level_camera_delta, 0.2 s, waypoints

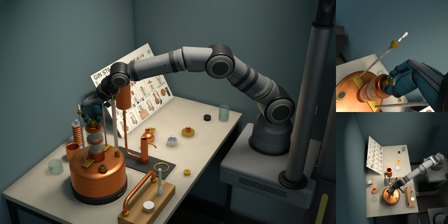R -259 812 1250, 0 100 0, -96 0 27, 15, tips 13 23 104, 18 52 106, 4 50 105. Base. Camera 1841, 0 53 85, 100 0 0

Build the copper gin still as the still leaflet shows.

R500500500500500500502t500499500i500502500m500502500
